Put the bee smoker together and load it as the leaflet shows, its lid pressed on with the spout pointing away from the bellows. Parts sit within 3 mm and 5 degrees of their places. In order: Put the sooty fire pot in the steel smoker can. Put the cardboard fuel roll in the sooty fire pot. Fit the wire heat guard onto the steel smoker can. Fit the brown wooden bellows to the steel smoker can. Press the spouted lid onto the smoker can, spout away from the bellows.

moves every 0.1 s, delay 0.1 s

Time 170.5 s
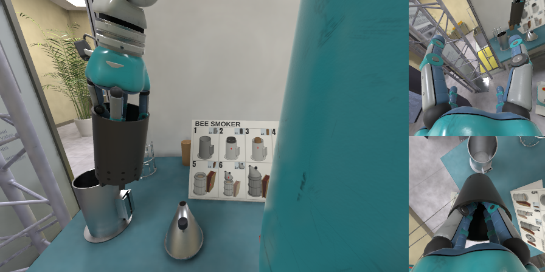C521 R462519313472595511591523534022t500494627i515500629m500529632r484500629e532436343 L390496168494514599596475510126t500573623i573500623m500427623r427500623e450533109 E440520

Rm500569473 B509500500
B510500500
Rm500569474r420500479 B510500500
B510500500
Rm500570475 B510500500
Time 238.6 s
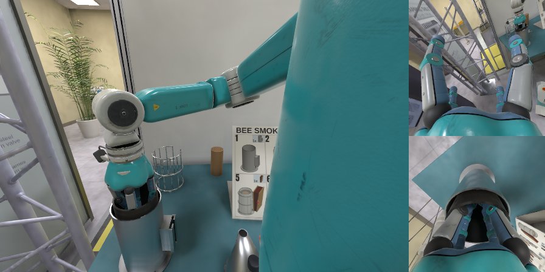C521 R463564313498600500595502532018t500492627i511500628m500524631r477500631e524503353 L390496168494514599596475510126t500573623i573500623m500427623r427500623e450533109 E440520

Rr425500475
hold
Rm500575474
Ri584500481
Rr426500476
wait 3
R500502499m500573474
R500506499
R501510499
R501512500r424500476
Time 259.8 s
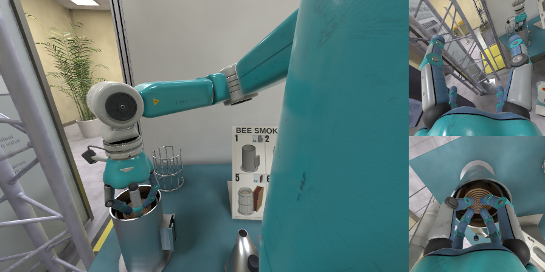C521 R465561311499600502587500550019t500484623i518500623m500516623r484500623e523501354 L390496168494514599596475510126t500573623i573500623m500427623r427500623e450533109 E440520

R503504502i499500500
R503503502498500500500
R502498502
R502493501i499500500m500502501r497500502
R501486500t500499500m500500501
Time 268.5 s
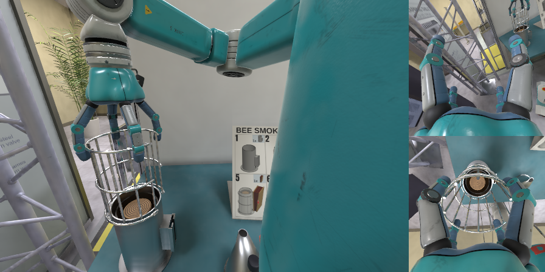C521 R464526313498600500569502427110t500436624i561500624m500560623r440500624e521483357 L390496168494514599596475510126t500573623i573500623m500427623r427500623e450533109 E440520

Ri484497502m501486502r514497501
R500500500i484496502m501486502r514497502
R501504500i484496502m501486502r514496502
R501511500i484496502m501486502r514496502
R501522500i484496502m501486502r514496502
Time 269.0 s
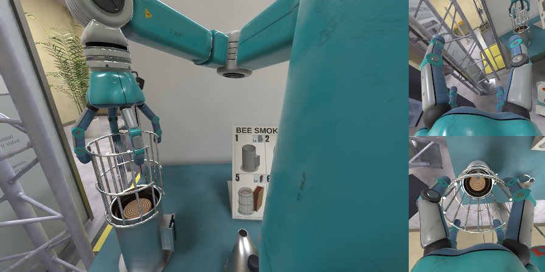C521 R464529313498600500569502427110t500436624i561500624m500560623r440500623e522485357 L390496168494514599596475510126t500573623i573500623m500427623r427500623e450533109 E440520

R501530501500499501500i484496502m501487502r514496502
R501535500t500509501i484496502m501487502r514496501
R500536499i484496502m501487502r514496501
R500537499i484496502m501487502r514496501
R501536500t500510502i484496502m501487502r513496502e503515497
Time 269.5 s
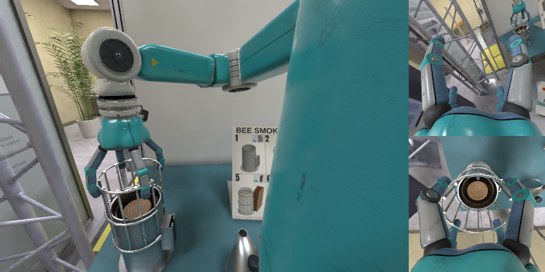C521 R464548313497600500569502428110t500437624i561500624m500560623r441500623e524495356 L390496168494514599596475510126t500573623i573500623m500427623r427500623e450533109 E440520

R501533500i484496502m502487502r513496502
R501529500i484496502m502487502r513496502
R501520500t500509502i484496502m502487502r514496502
R501511499i484496502m502487502r514496502
R501504500i484496502m502487502r514496502
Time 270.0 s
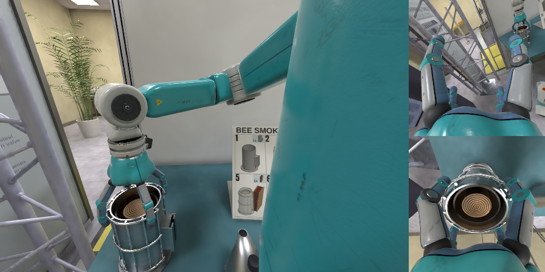C521 R464562313497600500569502428110t500436624i561500624m500560624r440500624e525502354 L390496168494514599596475510126t500573623i573500623m500427623r427500623e450533109 E440520

Rt500510502i484496502m502487502r514496502
Ri484496502m502487502r514496502
Ri484496502m502487502r514496502
R500499499t500509501i484496502m502487502r514496501
R500502499i484496502m502487502r514496501
R500505499500501500500i484496502m502487502r514496501
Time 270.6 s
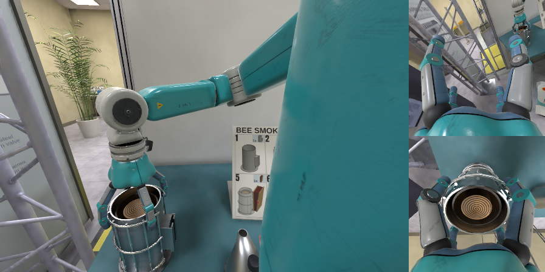C521 R464563313497600500569502428110t500437624i561500624m500560624r440500623e525502354 L390496168494514599596475510126t500573623i573500623m500427623r427500623e450533109 E440520

R500506500t500510502i484496502m502487502r513496502
R500506500t500507502i488497502m501490502r510497502
Rt500502501i496499501m500497501r503499501
Rt500499500i501500500m500501500r499500500
R501500500t500498500i502500500m500502500r499500500
Rt500497500i503500500m500503500r498500500
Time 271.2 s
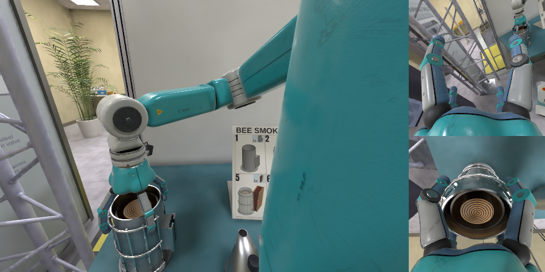C521 R464566313497600500568502427114t500435623i562500623m500562623r438500623e525504354 L390496168494514599596475510126t500573623i573500623m500427623r427500623e450533109 E440520

Rt500496500i504500501m500503501r497500501
Rt500492499i510500500m500510500r489500500
Rt500494500i508500500m500508500
Rt500497500r494500500
Rr499500500
hold
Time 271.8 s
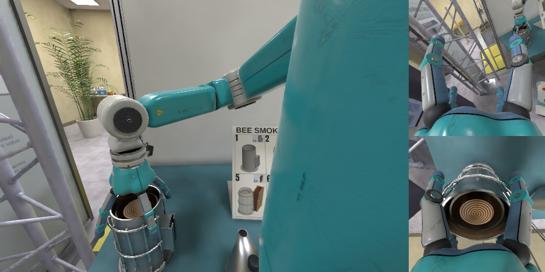C521 R464566313497600500568502427126t500427623i573500623m500573623r427500623e525504353 L390496168494514599596475510126t500573623i573500623m500427623r427500623e450533109 E440520

hold
R500492500
R501484500
R501475499
R501469499
R501466500
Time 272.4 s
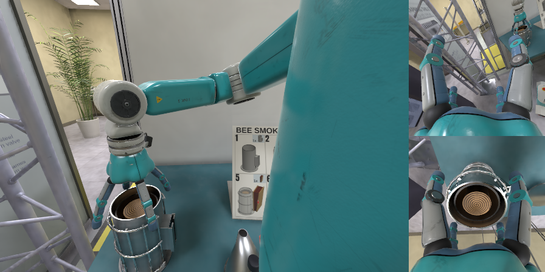C521 R464556313497600500568502427126t500427623i573500623m500573623r427500623e525499355 L390496168494514599596475510126t500573623i573500623m500427623r427500623e450533109 E440520

R501468500
R500476500
R500485500
R500492499
hold
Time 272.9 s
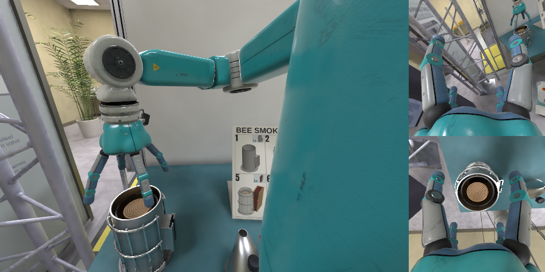C521 R464546313497600500568502427126t500427623i573500623m500573623r427500623e524494356 L390496168494514599596475510126t500573623i573500623m500427623r427500623e450533109 E440520

hold
R501499500
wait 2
B500500497
B498500491
B497500479
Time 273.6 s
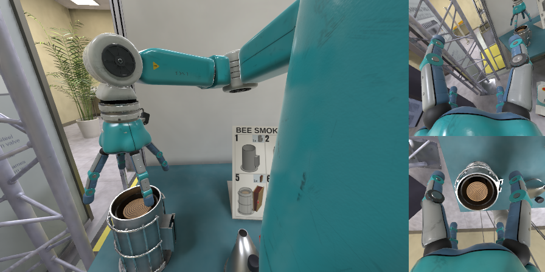C521 R464546313497600500569502427126t500427623i573500623m500573623r427500623e524493356 L390496168494514599596475510126t500573623i573500623m500427623r427500623e450533109 E440520

B495500467
R502499500 L501498500 B493499458
L500499501 B492498450
B491497440
B490496431
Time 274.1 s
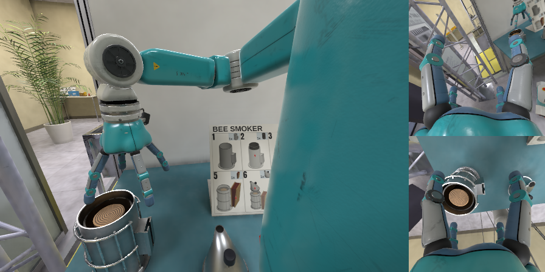C521 R465546313497600500568502427126t500427623i573500623m500573623r427500623e524494356 L390496168494514599596475510126t500573623i573500623m500427623r427500623e450533109 E440520

R501498500 L500499500 B488495423
R501499500500501500500 L500499501 B487493416
R501499500 B487492408
L500499501 B487490403
B487489401
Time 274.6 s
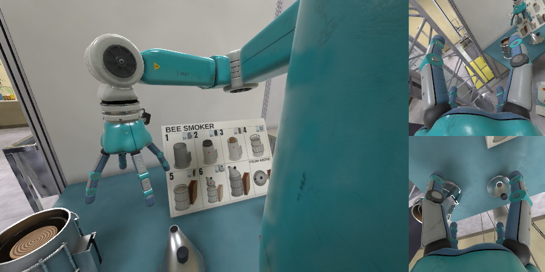C521 R465546313497600500568502427126t500427623i573500623m500573623r427500623e524494356 L390496168494514599596475510126t500573623i573500623m500427623r427500623e450533109 E440520

R501499500 B487487401
B486485406
B487483409
B488481412
B489480421
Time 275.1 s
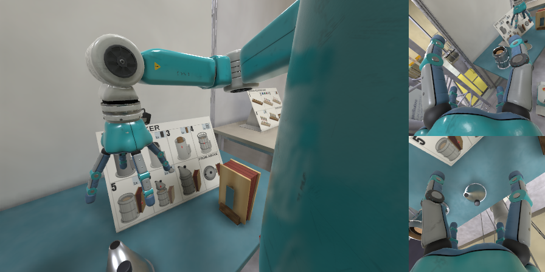C521 R465546313497600500568502427126t500427623i573500623m500573623r427500623e524494357 L390496168494514599596475510126t500573623i573500623m500427623r427500623e449533109 E440520

L500499500 B489479430
R500498499 B490477443
L501499498 B491475454
B493474466
R499500500 L500499500 B494473479
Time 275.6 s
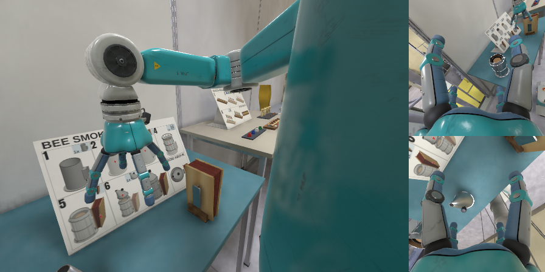C521 R465546313497600500568502427126t500427623i573500623m500573623r427500623e524493357 L390496168494514599596475510126t500573623i573500623m500427623r427500623e450533109 E440520

hold
hold
L502498498
R501498500500499500500 L502498499
hold
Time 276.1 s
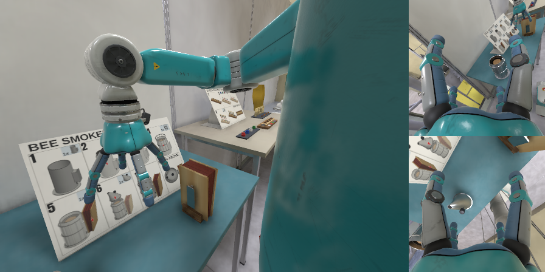C521 R465546313497600500568502427126t500427623i573500623m500573623r427500623e524493356 L390496168494514599596475510126t500573623i573500623m500427623r427500623e450533109 E440520

hold
hold
B500500500
E509502
E533507
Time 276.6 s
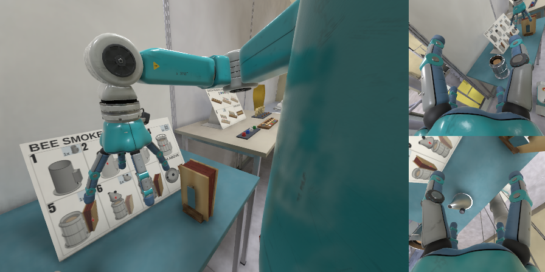C521 R465546314497600500568502427126t500427623i573500623m500573623r427500623e526493356 L390496169494514599596475509126t500573623i573500623m500427623r427500623e449533109 E440520

E565514
E598522
E621527
E632529
E628528
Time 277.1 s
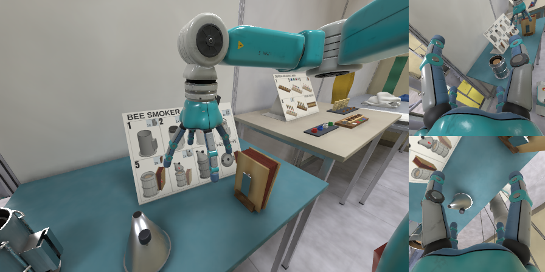C527 R512543320498600502523502403126t500427623i573500623m500573623r427500623e585491328 L375493231543514589588475461126t500573623i573500623m500427623r427500623e398530150 E470527

E610525
E579518
hold
hold
hold
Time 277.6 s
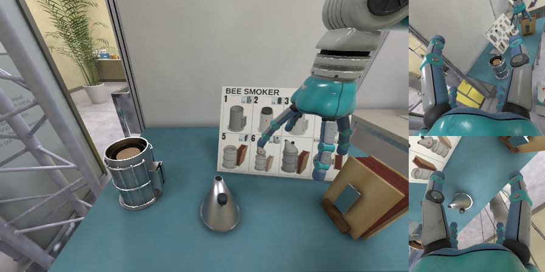C532 R548541308499600502482502402126t500427623i573500623m500573623r427500623e618489286 L387491281576514564565475428126t500573623i573500623m500427623r427500623e376528198 E494532

hold
hold
hold
hold
R505498500501497500500t500507500i493500500m500493500r507500500
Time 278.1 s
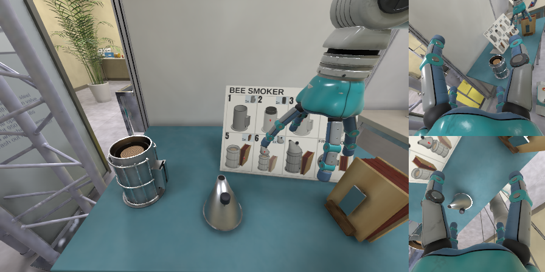C533 R549541308499600502482502402126t500427623i573500623m500573623r427500623e619489285 L388491282576514563565475428126t500573623i573500623m500427623r427500623e375528199 E494532

R512498500503493500500t500512500i488500500m500488500r512500500
R522497500505488499500t500511500
R532496501507483498500t500509499i491500499m500490499r510500499
R542495502508477497500t500507499i491500499m500491499r509500499
R548495502509473497500t500506500i496500500m500496500r504500500
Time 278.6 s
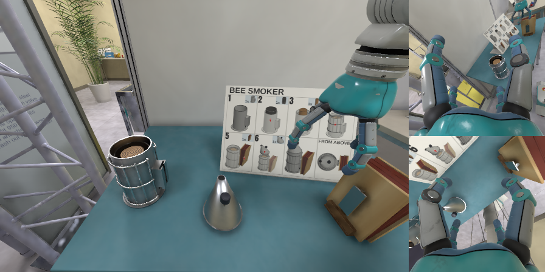C533 R563540309499599513509513401102t500442623i558500623m500557623r443500623e631482275 L388491282576514563565475428126t500573623i573500623m500427623r427500623e375528199 E494532

R550496498509472496500t500505500i496500500m500496500r504500500
R550497492507472495500t500498501i495500501m500494501r506500501
R544502485504474496500t500498500i498500500m500498500r502500500
R537507478502477498500t500499500
R529509478501481499500t500505500i494500500m500494500r506500500
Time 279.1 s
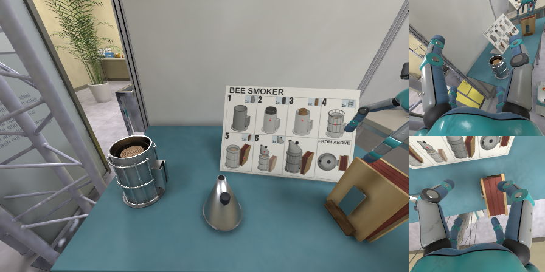C533 R588541303496597523556521420096t500443623i553500624m500553623r447500624e645465250 L388491282576514563565475428126t500573623i573500623m500427623r427500623e375528199 E494532

R522508482501486500500t500503500i500500499m500501500r499500500
R514506488501491500500t500505500i495500500m500495500r505500500
R508504493501495500500t500500499i503500500m500503500r497500500
R504501497
R501500499500499500500t500499500i503500500
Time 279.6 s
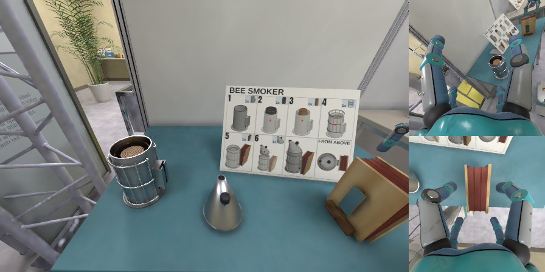C533 R595544297493597524568522430091t500447623i552500623m500551624r449500624e646458241 L388491282576514563565475428126t500573623i573500623m500427623r427500623e375528199 E494532

hold
R500499500
hold
R500503502
R499510505500500499500
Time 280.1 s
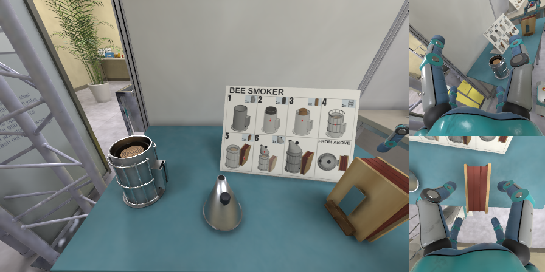C533 R595545298493597524569522431092t500447623i553500623m500553624r447500624e646458242 L388491282576514564565475428126t500573623i573500623m500427623r427500623e375528199 E494532

R499519507
R499524508
R498526507
R498524506t500506500i496500500m500497500r503500500
R499517504t500507500m500496500r504500500
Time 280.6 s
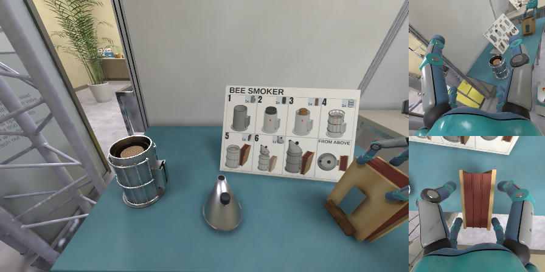C533 R594558302493597524569522431091t500448623i553500623m500553624r447500624e646471248 L388491282576514564565475428126t500573623i573500623m500427623r427500623e375528199 E494532

R499510502t500506500i496500500
R500504501t500502500i495500500m500496500r504500500
R500501500i495500500m500496500r504500500
R500499499i495500500m500496500r504500500
Rt500502500i495500500m500495500r504500500
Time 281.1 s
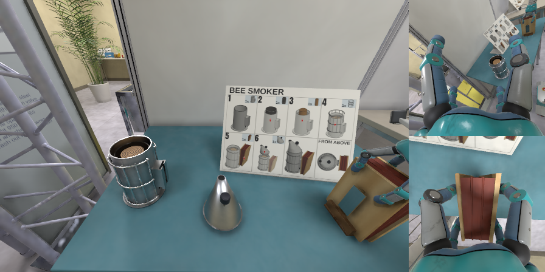C533 R594561302493597524569522431081t500453623i546500623m500547624r453500624e646474249 L388491282576514563565475428126t500573623i573500623m500427623r427500623e375528199 E494532

Rt500504500i495500500m500495500r504500500
Rt500504500i495500500m500495500r505500500
Rt500505500i500500499m500495500r505500500
Rt500499500m500495500r505500500
Rt500501500i499500500m500499500r501500500
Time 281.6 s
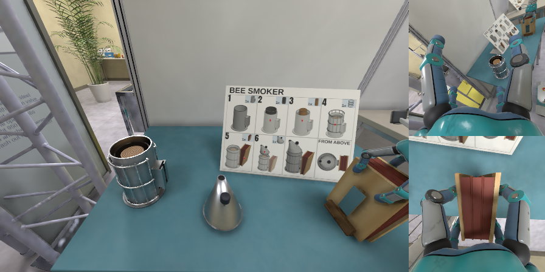C533 R594561302493597524569522431072t500456623i544500623m500542624r457500624e646473249 L388491282576514563565475428126t500573623i573500623m500427623r427500623e375528199 E494532

Rt500507499i487500499m500489498r510500498
R500498500t500516497i477500496m500480495r520500495
R500493500t500520496i472500493m500473492r527500492
R500485500
R500476500
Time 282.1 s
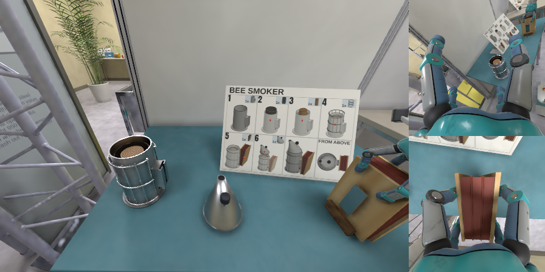C533 R594558302494597524569522431068t500458623i541500623m500539623r459500623e646471248 L388491282576514563565475428126t500573623i573500623m500427623r427500623e375528199 E494532

R497469501
R484468505501500499500e497489507
R469472510
R456479515501501499500
R449484516502501499500
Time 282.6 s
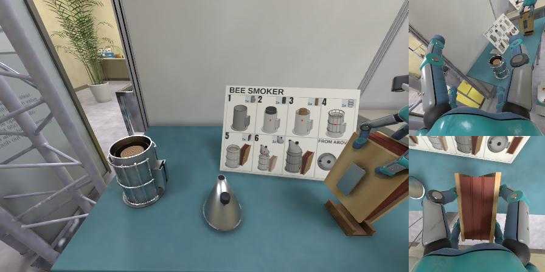C533 R582544307495597525569522431067t500458623i541500623m500539623r460500623e643471256 L388491282576514564565475428126t500573623i573500623m500427623r427500623e375528199 E494532

R446486513503501500500
R445485509
R445485505502501502500e465519543
R444486504502501503500e463516540
R445486505501501504500e458514537
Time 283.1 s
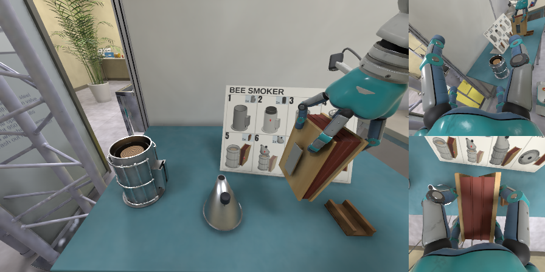C533 R552536312494595529567526430067t500458623i541500623m500539623r460500623e625484280 L388491282576514564565475428126t500573623i573500623m500427623r427500623e375528199 E494532

R445487507501501504500e456511534
R445487508500500504500
R445488509500500504500
R445490510499501503500
R444494510
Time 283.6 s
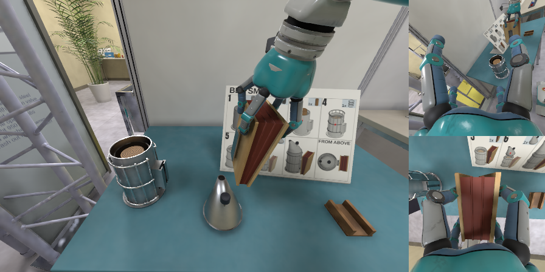C533 R521531317488595528564529429067t500458623i541500623m500539623r460500623e599489297 L388491282576514564565475428126t500573623i573500623m500427623r427500623e375528199 E494532

R444499510499501499500
R445504509498501498500
R449509508499501497500
R454513508499501497500
R463512507499501497500
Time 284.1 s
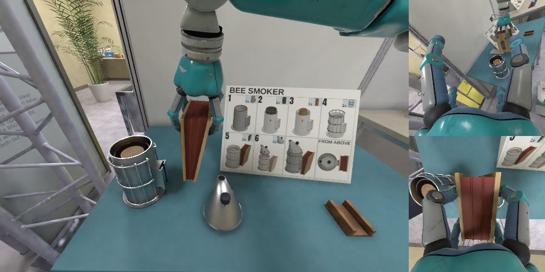C533 R492535323493597525564524427067t500458623i541500623m500539623r460500623e567489302 L388491282576514564565475428126t500573623i573500623m500427623r427500623e376528199 E494532

R471509505500501498500
R481506503500501499500
R489503501
R495500500
hold
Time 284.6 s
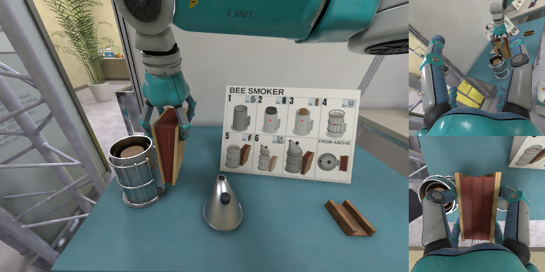C533 R482539324496597524564522426067t500458623i541500623m500539623r460500623e556489301 L388491282576514564565475428126t500573623i573500623m500427623r427500623e375528199 E494532

hold
R497502499500500499500
R493507500
R493508500500499499500
R498507499m501475493r524499494
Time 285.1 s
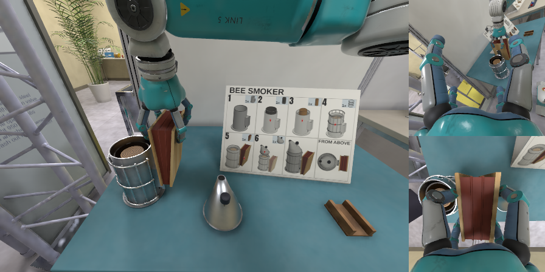C533 R480542325497597524564521426067t500458623i541500623m500539623r460500623e553490300 L388491282576514564565475428126t500573623i573500623m500427623r427500623e376528199 E494532

R500504499m501475493r524499494
Rm501475493r524499494
Rm501475493r524499494
Rm501475493r524499494
Rm501475493r524499494
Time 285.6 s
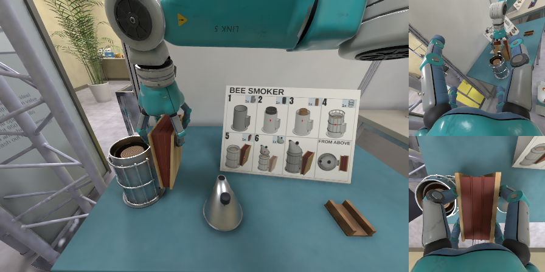C533 R479543325497597524565521426067t500458623i541500623m500539623r460500623e553491299 L388491282576514563565475428126t500573623i573500623m500427623r427500623e376528199 E494532

R501501498500501501500m502475493r524499494
R501503497m502475493r524499494
R501504497m502475493r524499494
R501505498500501500500t500517496i474499492m502475493r524499494
Ri474499493m502475493r524499494
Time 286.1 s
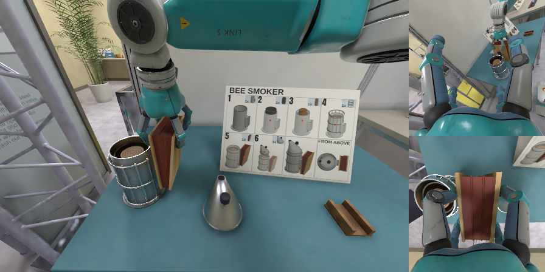C533 R480544324496597525563522426067t500459623i541500623m500539623r460500622e553492300 L388491282576514563565475428126t500573623i573500623m500427623r427500623e375528199 E494532

Ri474499493m502475493
Ri474499493m502475493
Ri474499493m502475493
Ri474499493m502475493
R499501499i474499493m502475493
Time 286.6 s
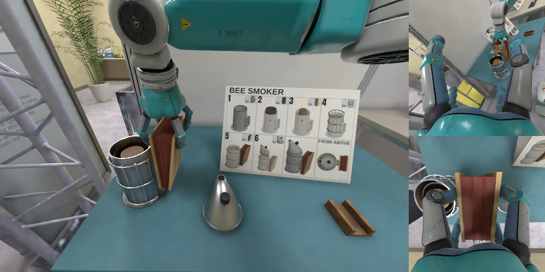C533 R480544324496597525563522425067t500459623i541500623m500539623r460500622e554492300 L388491282576514564565475428126t500573623i573500623m500427623r427500623e375528199 E494532

R499498498i474499493m502475493
R500496498500500498500i474499493m502475493
R500496497500500498500m502475493
R500499498m502475493
R500502499m502475493
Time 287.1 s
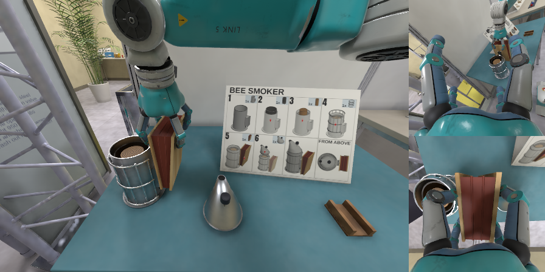C533 R480544323498597525563521425067t500459623i541500623m500539623r460500623e553491299 L388491282576514563565475428126t500573623i573500623m500427623r427500623e375528199 E494532

R501503499m502475493
R500503499m502475493
Rm503475493
Rm503475493
Rm503475493
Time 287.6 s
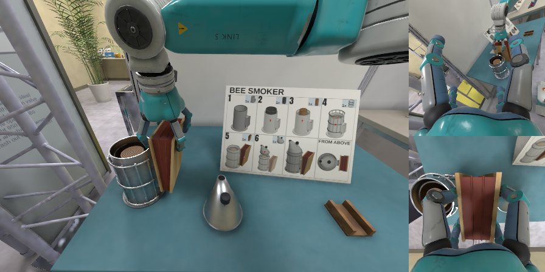C533 R480545323498597525563520425067t500459623i541500623m500539623r460500623e553492299 L388491282576514563565475428126t500573623i573500623m500427623r427500623e375528199 E494532

Rm503475493
R501499499m503475493
R501505499m503475493
R500513500m503475493
R500520500500500499500m503475493
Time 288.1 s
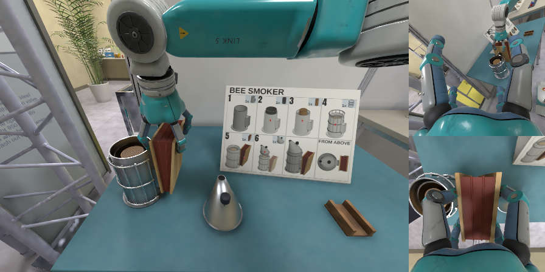C533 R480549324498597525563521425067t500459623i541500623m500539623r460500623e553494299 L388491282576514563565475428126t500573623i573500623m500427623r427500623e375528199 E494532

R500524499m503475493
R500522499m503475493
R500518499m503475493
R501513499m503475493
R501509500t500513497i480500495m502481495r518500496
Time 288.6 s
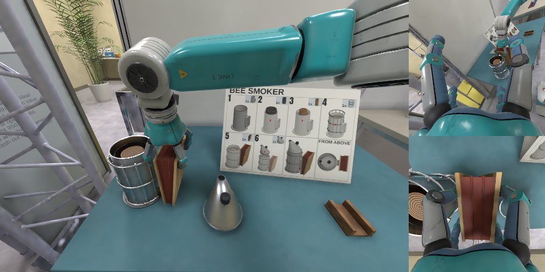C533 R480560324498597525563520425067t500459623i541500623m500539623r460500623e551499296 L388491282576514564565475428126t500573623i573500623m500427623r427500623e375528199 E494532

R500504500t500504499i493500499m501493499r506500499
R500500499t500499500i501500500m500501500r499500500
Rt500498500i502500500m500502500r498500500
Rt500497500i503500500m500503500r497500500
Rt500496500i503500500m500504500r496500500
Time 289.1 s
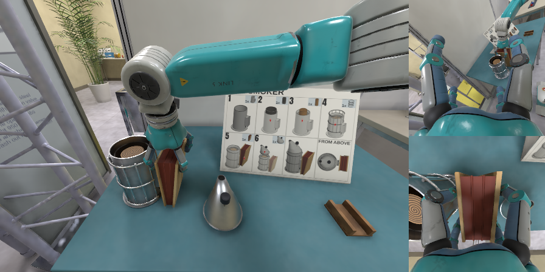C533 R480561324498597525563520425072t500456623i544500623m500542623r457500623e551500296 L388491282576514563565475428126t500573623i573500623m500427623r427500623e375528199 E494532

Rt500492500i508500500m500510500r491500500
Rm500510500
Rt500496500i505500500m500506500r495500500
Ri501500500
hold
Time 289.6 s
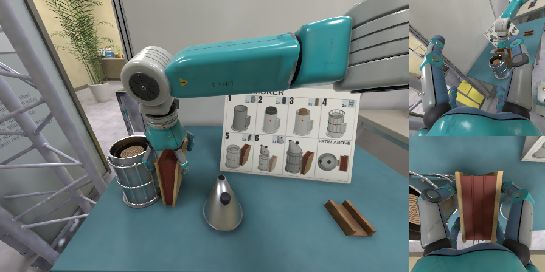C533 R480562324498597525563520425089t500449623i551500623m500551623r449500623e551500296 L388491282576514563565475428126t500573623i573500623m500427623r427500623e375528199 E494532

hold
R500493498
R500485496
R501476494
R503469492t500505500i496500500m500496500r505500500
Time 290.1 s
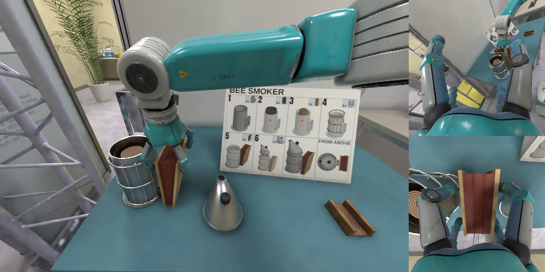C533 R480556322498597525563520425088t500449623i551500623m500551623r449500623e552497297 L388491282576514563565475428126t500573623i573500623m500427623r427500623e375528199 E494532

R511464488501498502500t500513500i488500500m500488500r513500500
R521464483502496504500i488500500m500488500
R535474477502495505500t500511500i488500500m500488500r512500500
R544488472502494504500t500511500i488500500m500488500r512500500e552506501
R544508471503494500500t500511500i488500500m500488500r512500500
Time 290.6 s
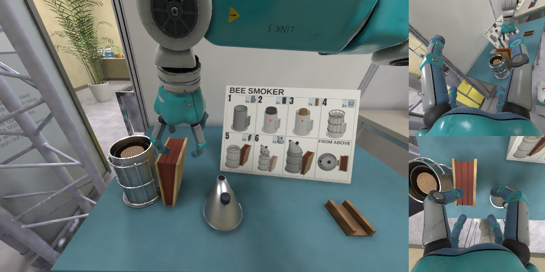C533 R494541312490595528567527431060t500464623i537500623m500537623r464500623e572494301 L388491282576514563565475428126t500573623i573500623m500427623r427500623e375528199 E494532

R539525474503495496500t500503500i497500500m500496500r502500500
R530537480503497494500t500505499i491500498m500491498r508500499
R522542485503498495500t500503500i496500500m500497500r502500500
R516537489503499496500t500505499i493500498m500493498r506500499
R513529492502499497500t500510497i486500495m500486495r514500495
